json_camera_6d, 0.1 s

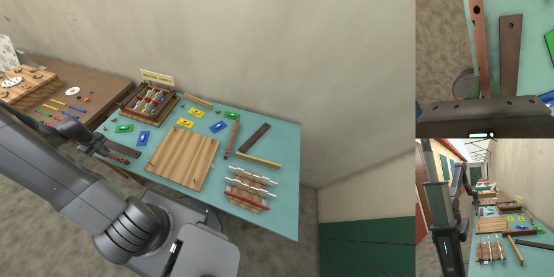R -556 78 759, 0 56 83, 37 -77 52, 19. Base. Head -68 56. Camera 710, 0 -56 -83
{"arm": {"position": [-0.556, 0.078, 0.759], "rotation": [-0.930, -0.303, 0.206, 0.366, -0.773, 0.517], "gripper": 0.019}, "base": [0.000, 0.000, 0.000], "head": [-1.193, 0.979]}

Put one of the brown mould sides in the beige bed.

{"arm": {"position": [-0.542, 0.066, 0.745], "rotation": [-0.931, -0.304, 0.205, 0.366, -0.773, 0.517], "gripper": 0.000}, "base": [0.000, 0.000, 0.000], "head": [-1.191, 0.978]}
